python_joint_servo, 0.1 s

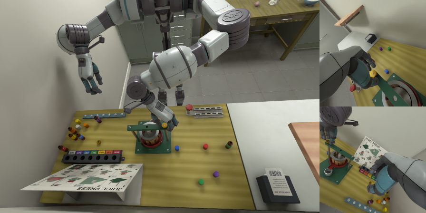R joints 41 68 -16 131 60 -90 43, 539 -351 368, 3 0 -100, 100 0 3, 41, tips 21 27 153, 34 89 154, 9 88 155. L joints 102 13 -105 86 73 -103 138, 714 -13 237, 1 -2 -100, -39 -92 2, 36, tips 22 -30 153, 34 -87 154, 9 -85 155. Torso joints 571. Base. Camera 1045 54 899, -55 -12 -82, -2 99 -13
right.servo_j([0.709, 1.190, -0.279, 2.283, 1.053, -1.563, 0.755])
right.gripper.move(0.041)
right.move_thumb(0.021, 0.027, 0.153)
right.move_index(0.034, 0.089, 0.154)
right.move_middle(0.009, 0.088, 0.155)
left.servo_j([1.780, 0.232, -1.839, 1.494, 1.268, -1.801, 2.415])
left.gripper.move(0.036)
left.move_thumb(0.022, -0.030, 0.153)
left.move_index(0.034, -0.087, 0.154)
left.move_middle(0.009, -0.085, 0.155)
torso.move(0.571)
base.move(0.000, 0.000, 0.000)

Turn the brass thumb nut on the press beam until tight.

right.servo_j([0.708, 1.190, -0.279, 2.285, 1.053, -1.562, 0.757])
right.move_thumb(0.021, 0.028, 0.153)
right.move_index(0.033, 0.089, 0.155)
right.move_middle(0.009, 0.089, 0.155)
left.servo_j([1.790, 0.161, -1.872, 1.361, 1.438, -1.880, 2.628])
left.gripper.move(0.029)
left.move_thumb(0.022, -0.033, 0.153)
left.move_index(0.034, -0.084, 0.155)
left.move_middle(0.009, -0.080, 0.155)
